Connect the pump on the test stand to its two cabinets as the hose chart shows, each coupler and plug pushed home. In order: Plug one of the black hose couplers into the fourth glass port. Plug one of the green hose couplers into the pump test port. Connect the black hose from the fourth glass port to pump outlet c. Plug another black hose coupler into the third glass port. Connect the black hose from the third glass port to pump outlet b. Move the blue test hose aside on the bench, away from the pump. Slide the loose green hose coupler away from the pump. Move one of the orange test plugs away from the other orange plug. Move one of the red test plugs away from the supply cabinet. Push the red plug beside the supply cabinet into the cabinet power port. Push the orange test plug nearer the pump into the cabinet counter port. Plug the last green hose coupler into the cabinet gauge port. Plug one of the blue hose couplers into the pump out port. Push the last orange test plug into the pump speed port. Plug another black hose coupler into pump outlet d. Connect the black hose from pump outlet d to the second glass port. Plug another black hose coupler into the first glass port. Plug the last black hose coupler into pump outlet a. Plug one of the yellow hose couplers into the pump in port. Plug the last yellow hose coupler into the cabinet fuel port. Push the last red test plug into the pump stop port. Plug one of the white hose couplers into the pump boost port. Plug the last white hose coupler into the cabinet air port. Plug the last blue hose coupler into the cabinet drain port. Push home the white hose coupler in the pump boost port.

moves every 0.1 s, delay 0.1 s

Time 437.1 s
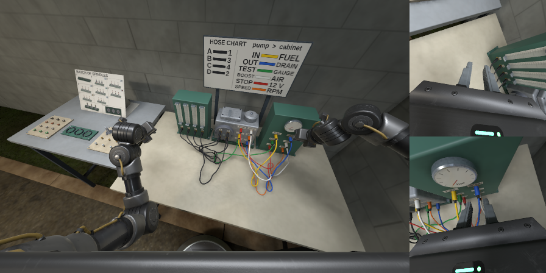C548 R616629360515582556597500474025e648572278 L434629373500574567580459545025e445638278 E500548

R503491478e510486486
R505488469e513480480
R506484461e515475474
R506483455e514477470
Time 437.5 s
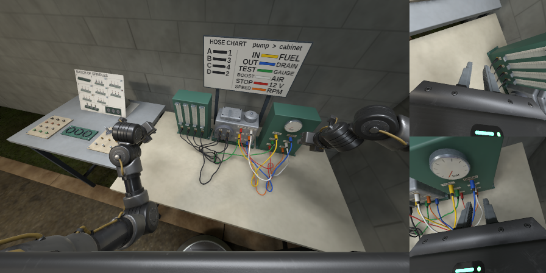C548 R618625351515582556597500474025e652568273 L434629373500574567580459545025e445638278 E500548

R507481453
R507482453
R506483457
R505486463
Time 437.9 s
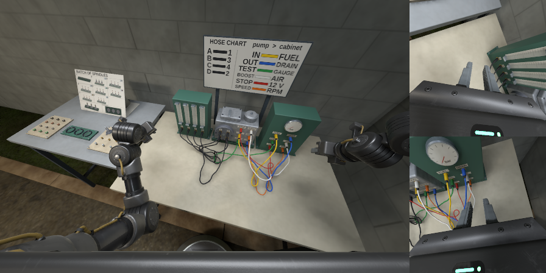C548 R620618332515582556597500474025e657559260 L434629373500574567580459545025e445638278 E500548

R504490474
R503494484
R501497492
hold
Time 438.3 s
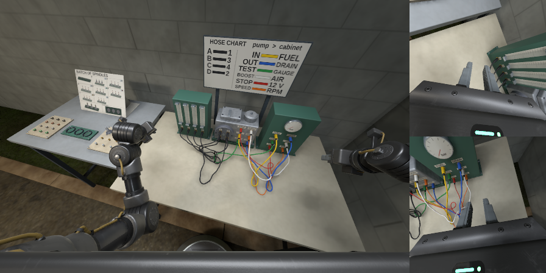C548 R622614323515582556597500474025e659555250 L434629373500574567580459545025e445638278 E500548

hold
hold
hold
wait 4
Re500505500 Le500499500
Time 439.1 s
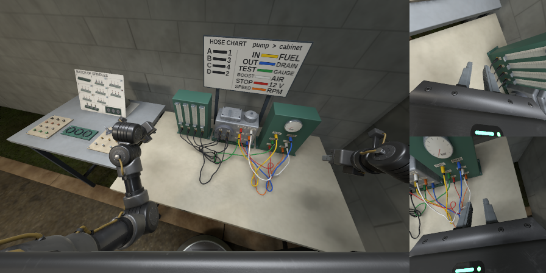C548 R622614322515582555597500474025e659555249 L434629373500574567580459545025e445638278 E500548

R499500501
R497500502501498500500
R493498508504496499500
R487498514506493499500
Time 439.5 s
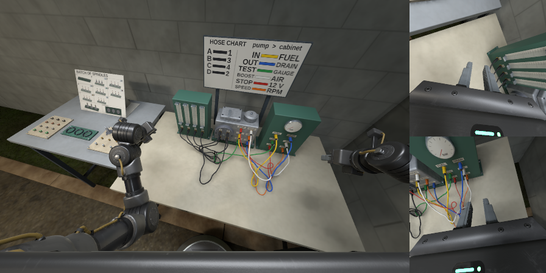C548 R621614323514581557597500476025e659556249 L434629373500574567580459545025e445638278 E500548

R481497520508490499500
R476496525510487499500
R473495528512486499500
R470494529514486500500
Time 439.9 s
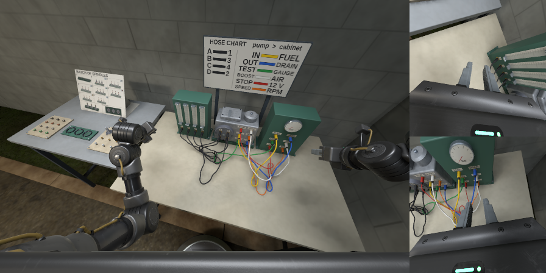C548 R613613332506574567599500490025e659558250 L434629373500574567580459545025e445638278 E500548

R469492530515487500500
R468491531516489500500
R466491533517491500500
R463490535517493500500
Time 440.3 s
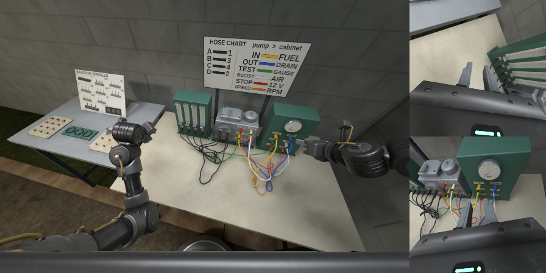C548 R601610344495559581600500507025e659562252 L434629373500574567580459545025e445638278 E500548

R463491536517496500500
R463492538515501501500
R466496538512506501500
R468500537507510501500
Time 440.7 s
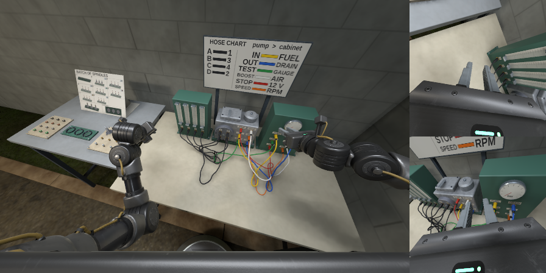C548 R587607359492541591600498509025e654577261 L434629373500574567580459545025e445638278 E500548

R474506530502511501500e460554536
R482506520499509501500e467534528
R488507511496507501500e476521523
R493504507496506501500e477514523
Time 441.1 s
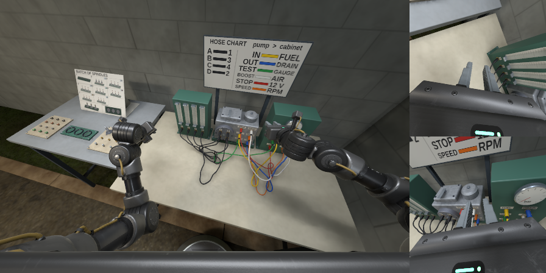C548 R578610369504539592600499496025e641596274 L434629373500574567580459545025e445638278 E500548

R493504507496505500500e467525524
R491502509497505500500e450542522
R487495513e424561519
R491497510497503500500e400571511
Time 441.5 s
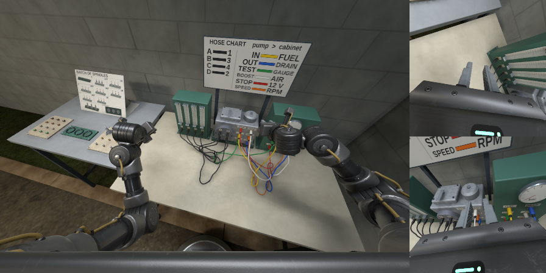C548 R574610373510543590599499490025e628606284 L433629373500574567580459545025e445638278 E500548

R501514501493505501500e389566499
R505521496492506501500e406544495
R501517497493505501500e431523498
R497510501493504501500e443511502
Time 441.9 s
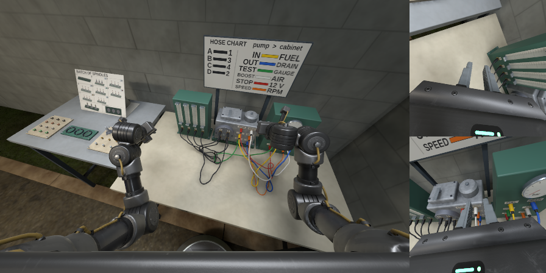C548 R574614374513550586599500485025e590630286 L434629373500574567580459545025e445638278 E500548

R493514503489505501500e438505504
R490519502485506502500e440500505
R487521501483505503500e450496507
R487520499482505504500e464494507
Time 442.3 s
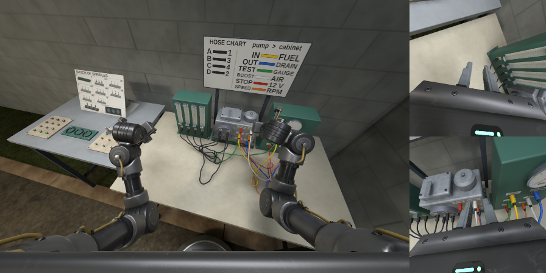C548 R571621375517564575598500478025e566633287 L434629373500574567580459545025e445638278 E500548

R488519498483503504500e477494506 L500499500
R489517498485502503500e483493506
R493511498490502502500e490495505
R496506499494502502500e496498503
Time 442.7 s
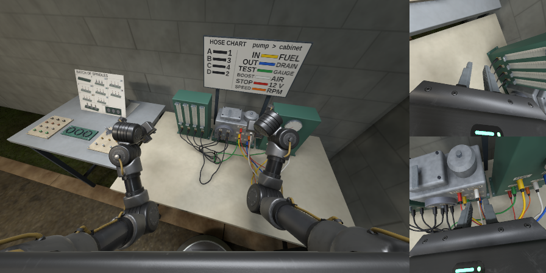C548 R566628374515579559597500475025e554630290 L433629373500574567580459545025e445638278 E500548

R498503499e501500500
R499501500499500500500e504501499
Re504501499
hold
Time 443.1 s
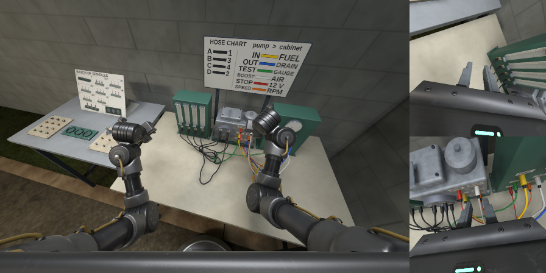C548 R566629374515582555596500474025e554630291 L433629373500574567580459545025e445638278 E500548

hold
hold
R500502501
R501505503
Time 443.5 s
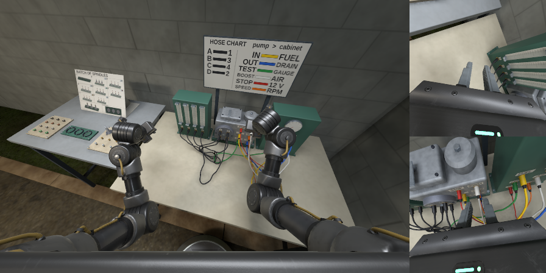C548 R566629374515582555596500474025e555630290 L433629373500574567580459545025e445638278 E500548

R502509506 L501500500
R503513509
R503515511
R503516512
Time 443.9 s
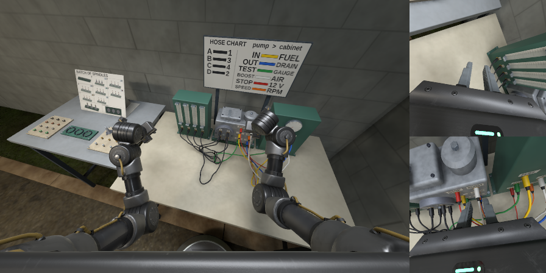C548 R567633377515582555596500473025e560630291 L434629373500574567580459545025e445638278 E500548

R503516512
R503516512
R503515511
R503514511
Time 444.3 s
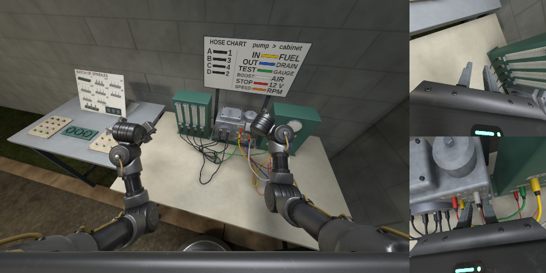C548 R568640382516582555596499473025e571630292 L434629373500574567580459545025e445638278 E500548

R502511508
R502507505
R501504502
hold
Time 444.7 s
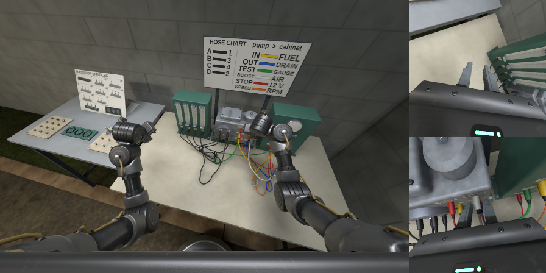C548 R569644385516582555596500473025e579628292 L434629373500574567580459545025e445638278 E500548

R499500500
hold
R500500500500500500475
hold
hold
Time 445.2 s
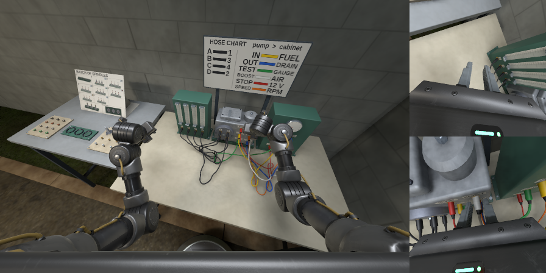C548 R569644385515582555596500474025e580628293 L434629373500574567580459545025e445638278 E500548

hold
hold
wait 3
R501499503501500500500
R502499507502500500500
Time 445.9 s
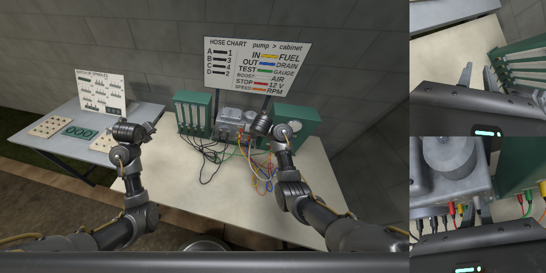C548 R569644385515582555597500474014e580628293 L434629373500574567580459545025e445638278 E500548

R503498511506500499500
R504499513508500498500
R504499513506498499500 L500502503
R504499512502497501500
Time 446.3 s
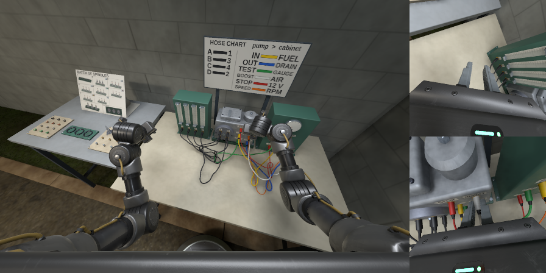C548 R569645387516579559597499474014e587627294 L434629373500574568580459544025e446638280 E500548

R504499512499500501500
R503499512498503501500
R503499512497504501500
R503500512498504501500
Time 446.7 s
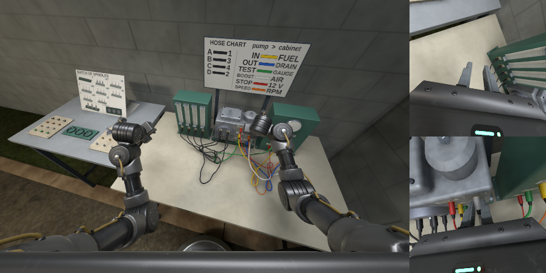C548 R569644387515581556597500474013e583627295 L433629373500574568580459544025e446638280 E500548

R503500512501501500500
R504500512504499500500 L501502504
R504500512505498500500
hold
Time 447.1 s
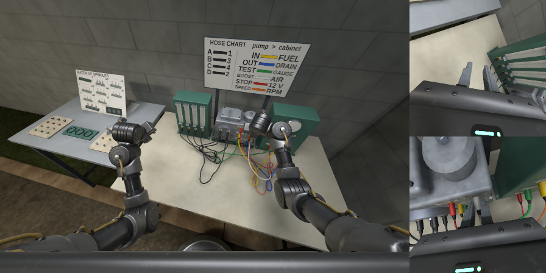C548 R569644387516583554596499473013e581627296 L433629373500574568580459544025e446638280 E500548

hold
R501499507502500500500
R501499501501500500512 L502503505
R501500500
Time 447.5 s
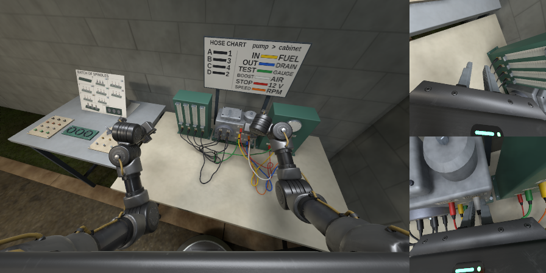C548 R569644387515582555597500474013e581627295 L433629373500574568580459545025e445638280 E500548

hold
hold
R499497497
R498492494 L500499499
